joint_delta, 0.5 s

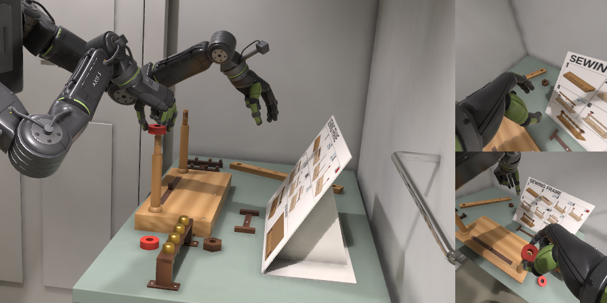R joints 53 4 -62 110 26 -91 74, 421 138 247, -5 37 -93, 98 19 2, 22, tips 16 21 124, 15 71 125, 6 44 63, -10 43 56, -22 42 51. L joints 53 28 -26 78 9 -92 81, 654 355 244, 31 -15 -94, -41 -91 1, 54, tips 15 -13 124, 24 -81 125, 7 -81 125, -10 -41 66, -22 -39 59. Torso joints 461. Base. Camera 736 -1162 547, -11 96 -25, 99 13 7

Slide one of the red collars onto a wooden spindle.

R477510486490480530496485t501515497i502486497m500500500r500499500l501500500 L500500500500500500500501i500500500m500500500r500500500l500500500 B500500500
